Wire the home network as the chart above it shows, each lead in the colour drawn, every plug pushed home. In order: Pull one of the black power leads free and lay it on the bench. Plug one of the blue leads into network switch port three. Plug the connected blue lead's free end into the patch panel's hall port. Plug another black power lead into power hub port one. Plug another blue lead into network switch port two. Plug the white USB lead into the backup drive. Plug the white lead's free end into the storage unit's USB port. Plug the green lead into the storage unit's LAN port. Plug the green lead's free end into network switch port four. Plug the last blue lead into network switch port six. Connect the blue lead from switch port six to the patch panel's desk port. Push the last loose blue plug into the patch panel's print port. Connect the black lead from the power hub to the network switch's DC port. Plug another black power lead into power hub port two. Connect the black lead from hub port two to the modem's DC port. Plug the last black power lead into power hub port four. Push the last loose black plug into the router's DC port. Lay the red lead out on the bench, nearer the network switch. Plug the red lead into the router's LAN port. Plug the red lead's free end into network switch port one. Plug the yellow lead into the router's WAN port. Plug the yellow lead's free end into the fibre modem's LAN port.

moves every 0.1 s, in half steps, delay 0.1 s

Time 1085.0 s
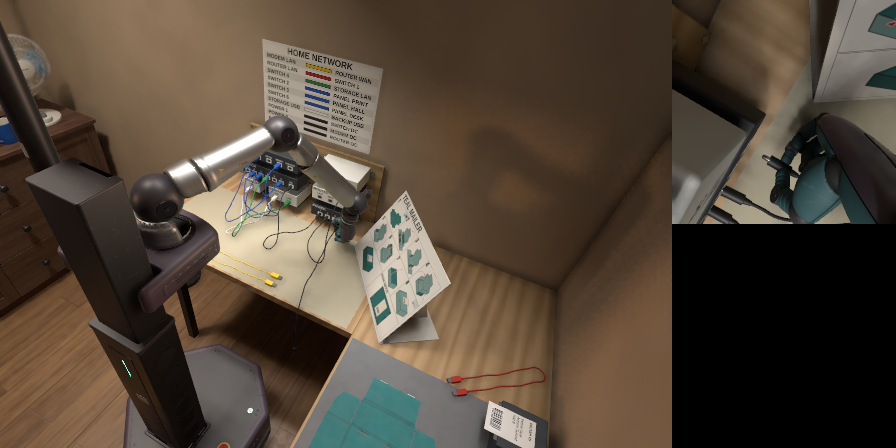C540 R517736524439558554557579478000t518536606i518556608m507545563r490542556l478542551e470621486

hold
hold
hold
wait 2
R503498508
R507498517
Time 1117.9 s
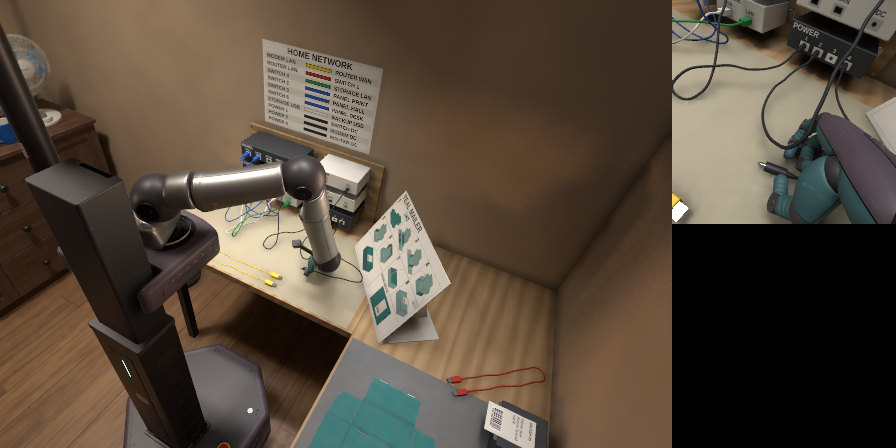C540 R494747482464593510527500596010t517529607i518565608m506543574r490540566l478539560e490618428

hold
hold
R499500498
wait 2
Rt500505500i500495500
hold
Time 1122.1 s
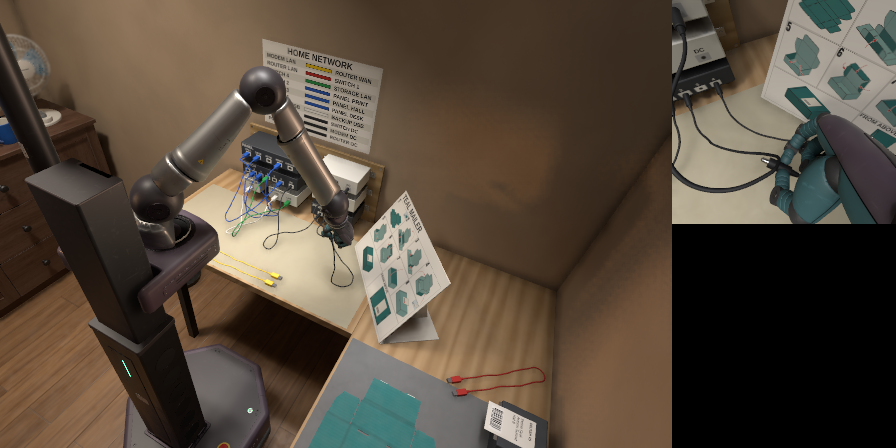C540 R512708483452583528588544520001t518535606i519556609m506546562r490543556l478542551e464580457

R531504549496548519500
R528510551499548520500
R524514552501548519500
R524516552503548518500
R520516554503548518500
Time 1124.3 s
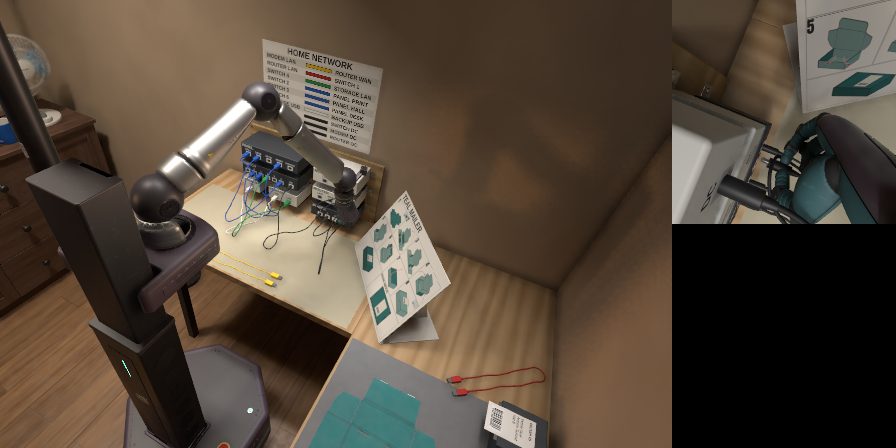C540 R520717525460569560566567467001t518535606i519556609m506546562r490543556l478542551e457601489

R498498490486492507500
R499498491489494505500
hold
hold
R499498498
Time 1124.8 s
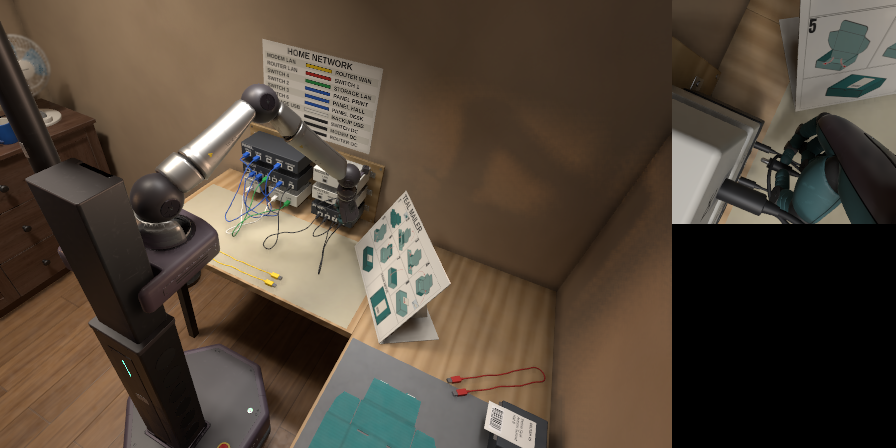C540 R519717524456572553565567464001t518535606i519556609m506546562r490543556l478542551e456603491

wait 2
R499498503
R503498508
R505498511
R506498513
R505498511498500501500
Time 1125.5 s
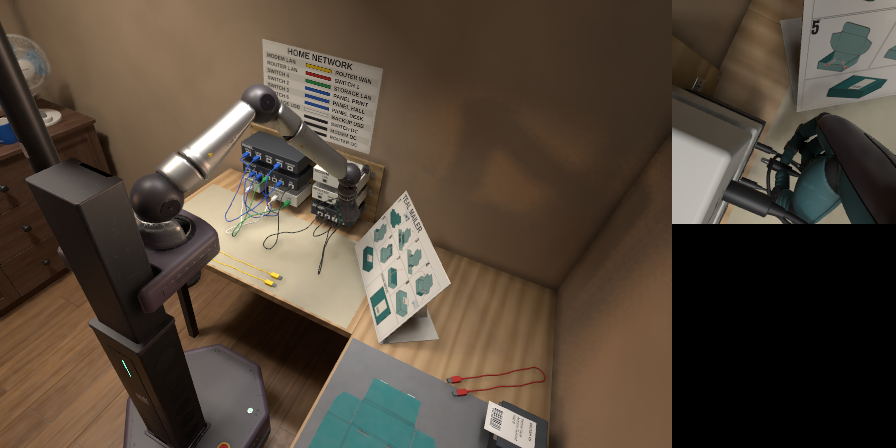C540 R520717525456572553565567464001t518535606i519556609m506546562r490543556l478542551e456604492

R504498512
R504498512
R504498509
R504498509
R503498508
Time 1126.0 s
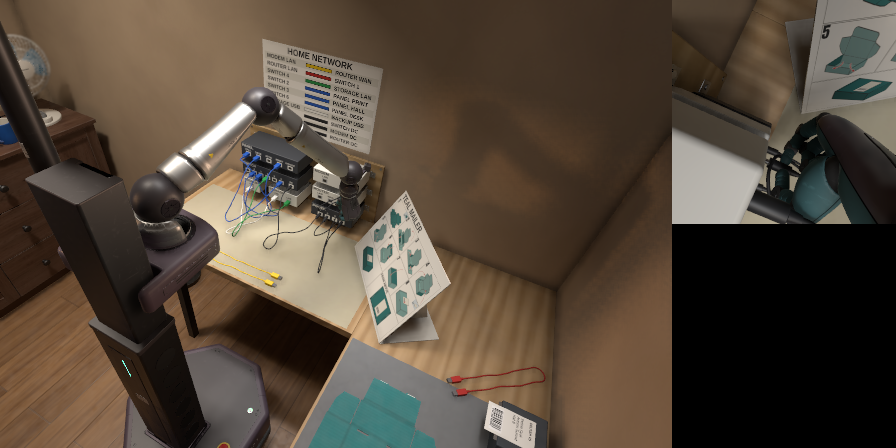C540 R521716528455572553565567464001t518535606i519556609m506546562r490543556l478542551e457606492

R502500506
hold
R501498502t501510495i501489494m500500501
Rt501512494i502488492
Rt502514493i503486491
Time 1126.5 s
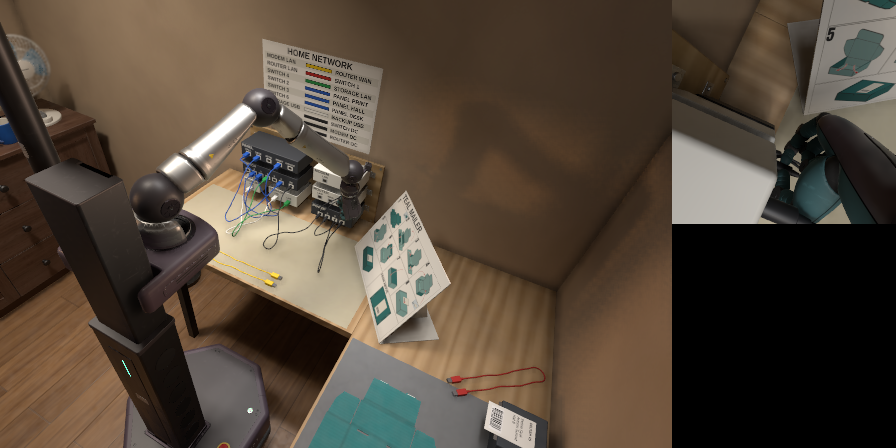C540 R522717529455572553565567463000t517535606i518556609m506545562r490543556l478542551e457607493

Rt502515492i503485490
R499498503t503520488i505480486
R502498506498502501500t503521487i504480485
R502498510496506501500i504479485
R504498512494508502500
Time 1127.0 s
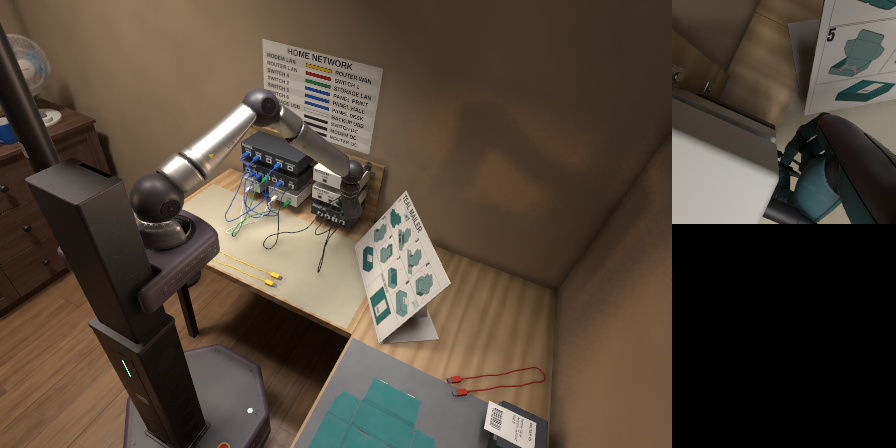C540 R522717529455572553564567463000t517535606i519555609m506546563r490543556l478542551e456607493

R505498514494508502500
R506496515495508503500
R507496517495506503500
R508498519495506503500
R508496519
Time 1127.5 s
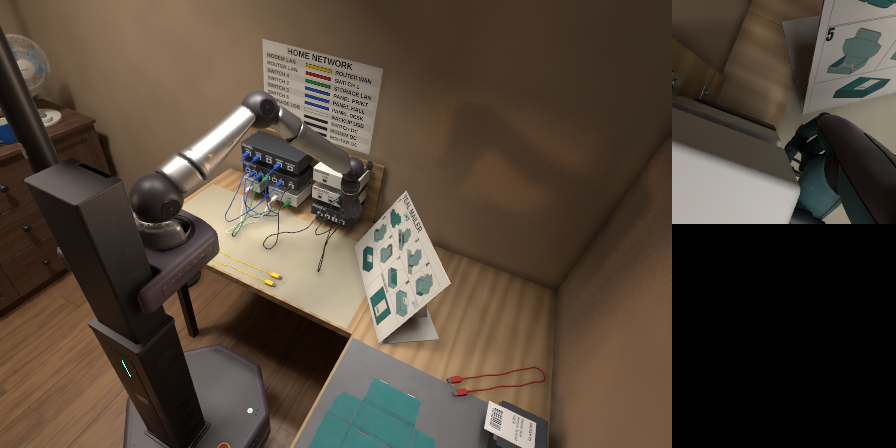C540 R522717530456574552561567457000t515536606i519555609m506546563r490543556l478542551e456610495

hold
hold
hold
Rt507521486i505478483
R502496510t507521487i505479484
R501498504t506515491i503485489m500499502r500499502l500499501
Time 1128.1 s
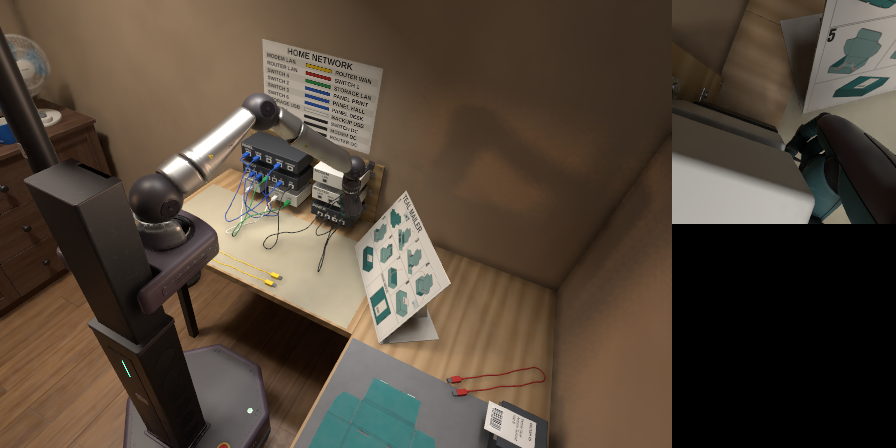C540 R523717531457574552560567455000t513536606i518556610m506546563r490543556l478542551e456611495

R497498499t505503499i501498495m500497505r500499504l501498505
R498498497t504494501i499508498m500499506r500497507l501498508
Rt505492502i499509499m500499508r500498507
Rt504492502i499509500m500500505r500499505
R498496497t502495499i499504500m500500505l500500502
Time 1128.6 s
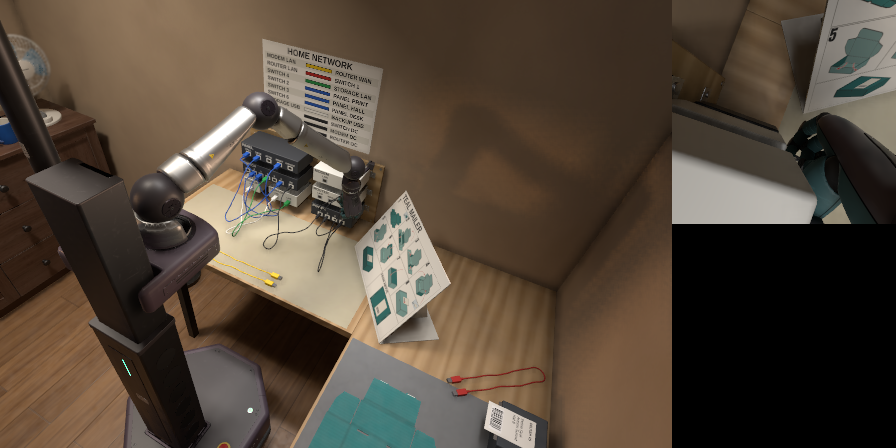C540 R523717531457574552560566455009t518529608i518564608m506543572r490540564l478539559e456610495

Rt501497499i500501500r500500502
R499494496t500498499
R503480476t499502499i500498499m500501500
R507466451t500507498i501495498m500500497r500500498l501500498
R510454415t500511496i501491496r500500497e502452474
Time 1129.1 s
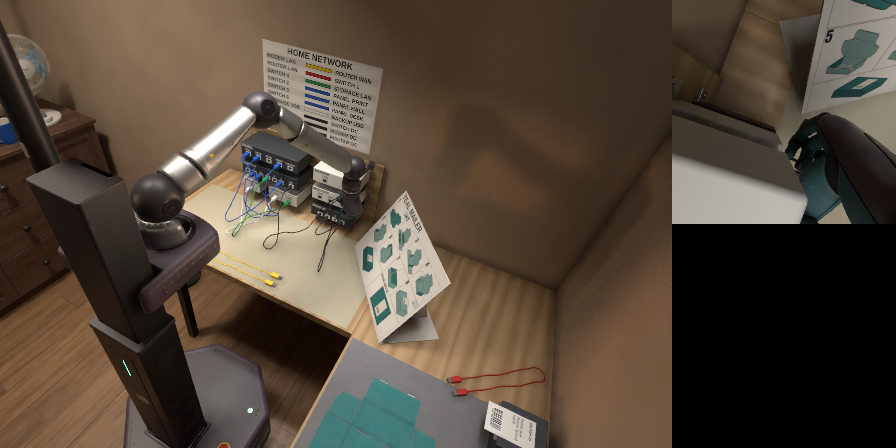C540 R523715528456574552560566455008t518531605i518564606m507544574r490540566l478539559e456608494

R508450389i501492497m500500497r500500497l501500497e503444466
R503454371498502497500t499494502i499504502m500500502r500500502l500500501
R499454365497506492500r500500502
R493448364494512487500t499493503
R489438369489520481500r500500501
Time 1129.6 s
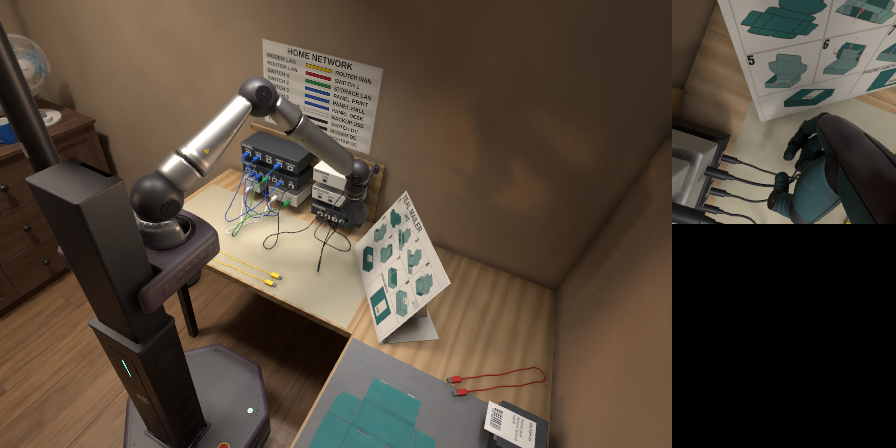C540 R524705504461576552561564453009t517530606i518564607m507543574r490540565l479539559e455594486

R484430372486524476500
R485426377485528474500
R488428374482528474500
R494432373480528475500e442456494
R504440368480528475500e453470499
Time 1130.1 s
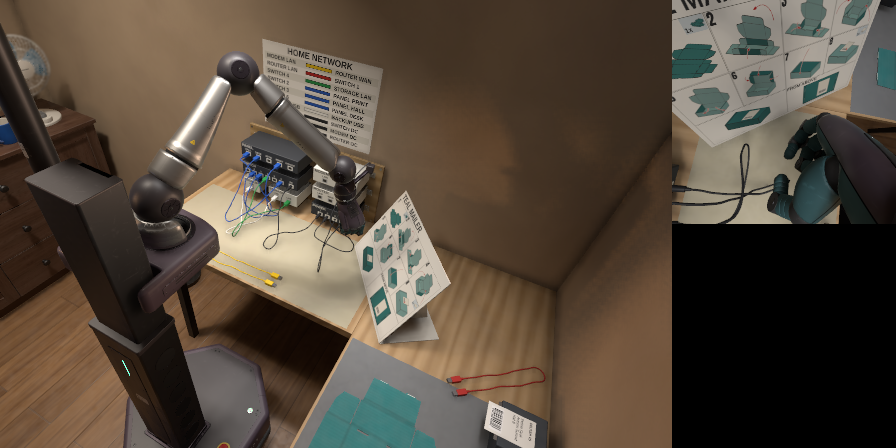C540 R523691478484586548560547436009t517530606i518564607m507543574r490540566l479539559e443580482

R511446368480530475500e465482502
R517452367478530476500
R520456364477530477500
R523458365478528479500
R524458362476528480500
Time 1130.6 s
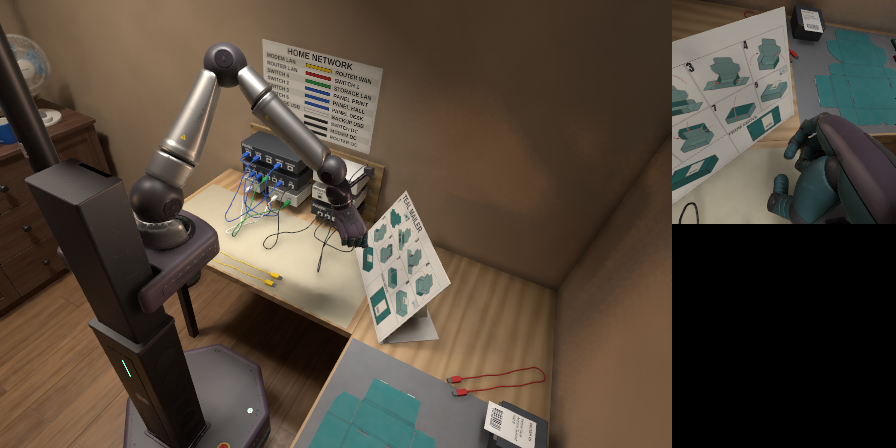C540 R528682451508593536552527419009t517530606i518564607m507543574r490540566l479539559e439578482

R524458362476528480500
R525458364475528481500
R523458365475528481500
R524458369476526483500
R519462377482520488500
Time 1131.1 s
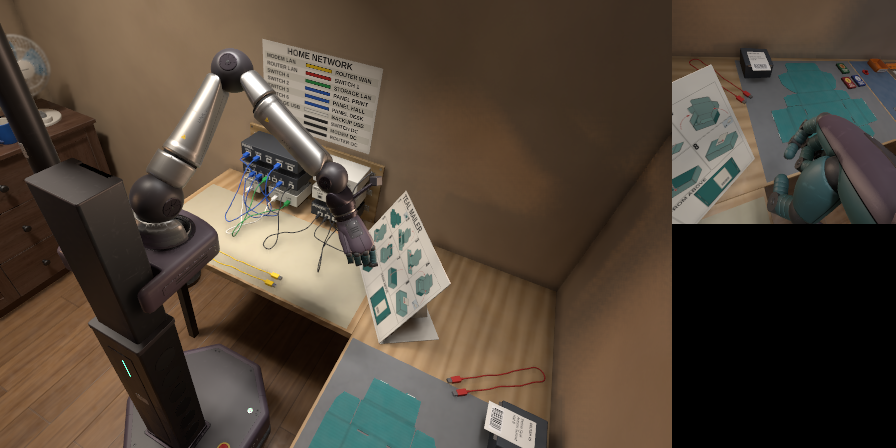C540 R533674422526595516537506407009t517530606i518564607m507543574r490540566l479539559e444582484

R518468393488512494500
R512478426
hold
hold
hold
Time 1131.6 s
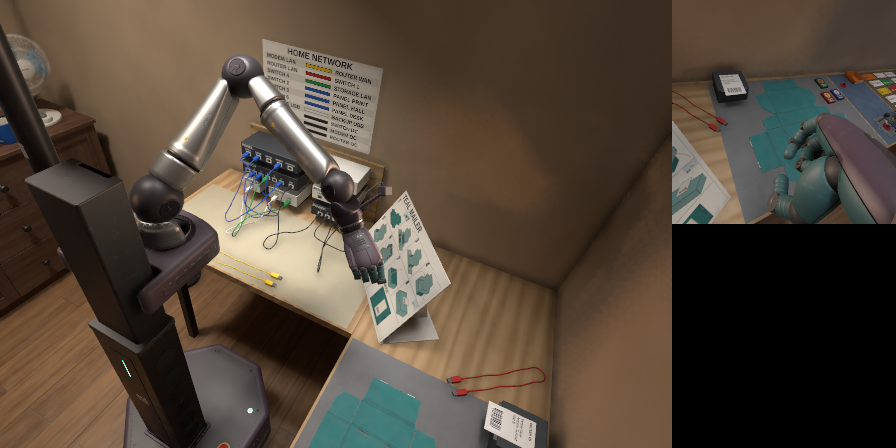C540 R536669408529595510532500405009t517530606i518564607m507543574r490540566l479539559e449582480

hold
Rt500499501i499502502
Rt501493509i498510511
Rt501480517i497524517
Rt500470516i498532513
Rt498469508i500525505
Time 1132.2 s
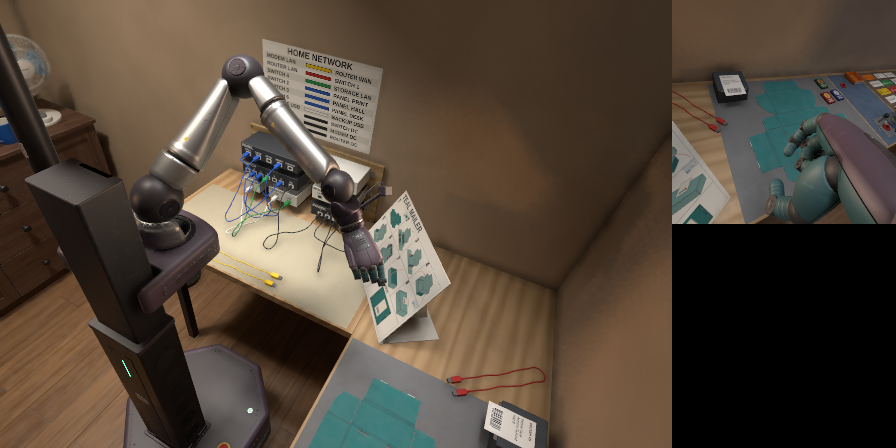C540 R536669408529595510532500405033t518516620i514584623m507543574r490540566l479539559e449583480

Rt498479500
Rt498489498i501506499
hold
Ri500503499
hold
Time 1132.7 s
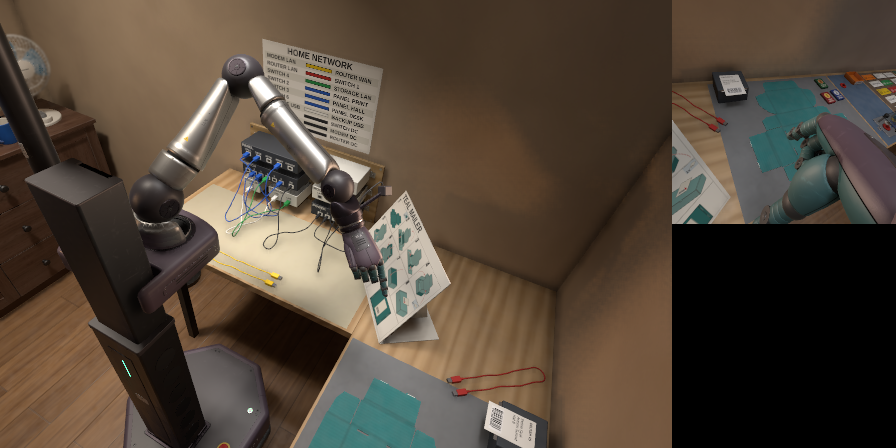C540 R536669408529595510532500405070t515488623i515604624m507543574r490540566l479539559e449583480

B500495500
B499483501
B497467501
B496453502
B496447502
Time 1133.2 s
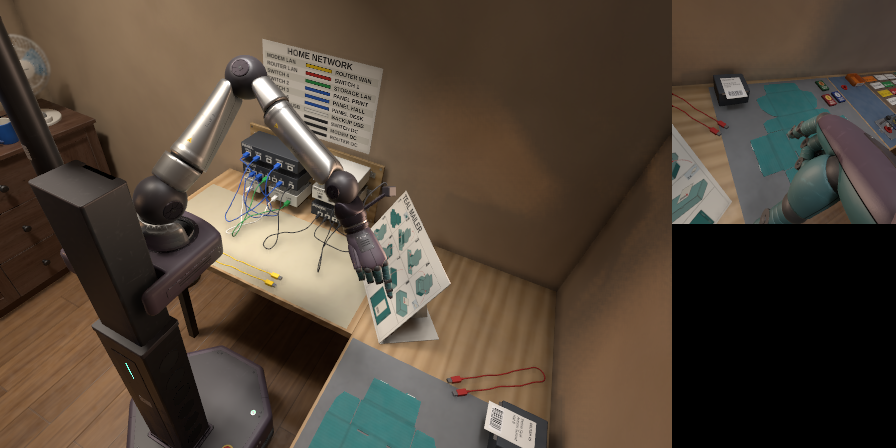C540 R543669405529595510532500405072t515488623i515606624m507543574r490540566l479539559e459583474

B497450502
B498462501
B499479501
hold
hold
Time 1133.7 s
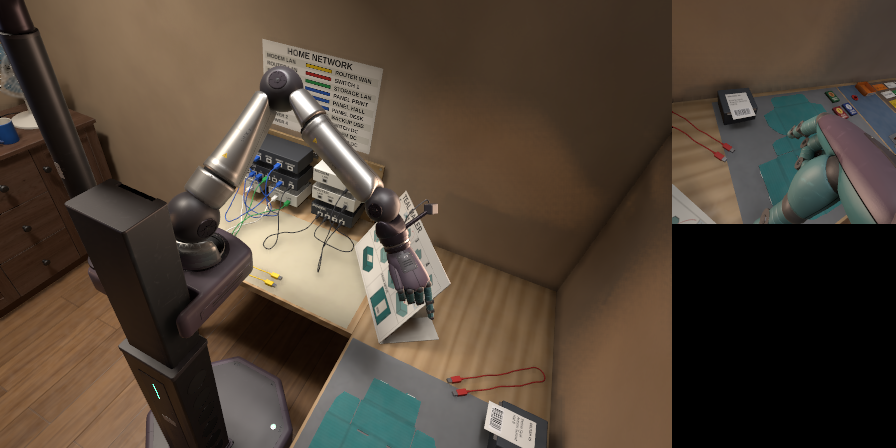C540 R561670395529595510533500405072t515488623i515606624m507543574r490540566l479539559e472582466

hold
hold
hold
hold
hold
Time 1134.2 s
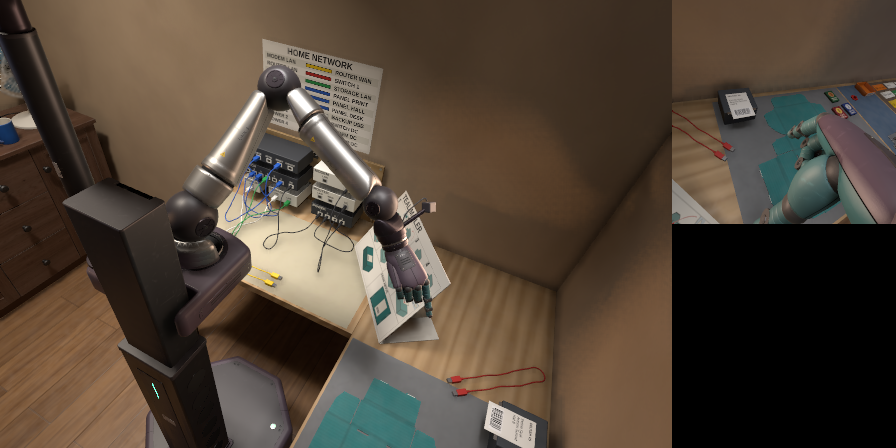C540 R560669395529595510533500405072t515488623i515606624m507543574r490540566l479539559e472583467

hold
R511514488t500512502i500494502
R526532475t500517502i500488502
R547554458501498497500i500488501
R562568448t500510500i500489500
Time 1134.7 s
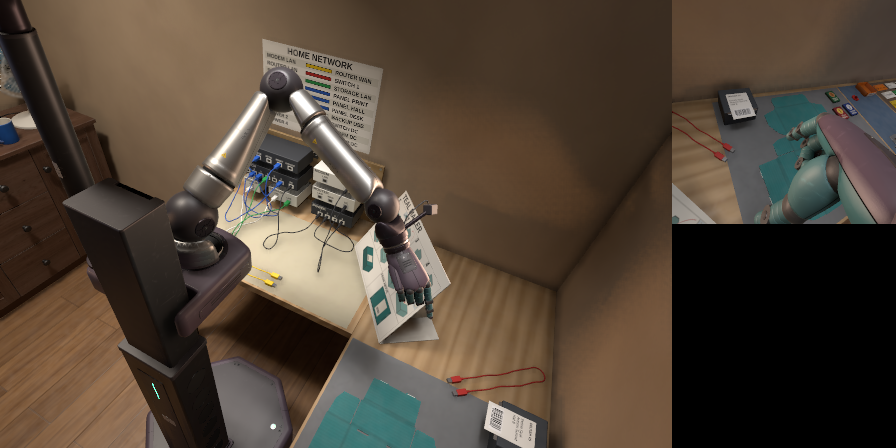C540 R562672393529595510533500405054t515501625i515596626m507543574r490540566l479539559e477584464

R569578441502496496500t500509499i500490499
R574582438t500511499i500488500
R573584436502496496500t500511500i500488500
R574584438501496494500t500511500i500488500
R572586439501496494500t500509500i500488500
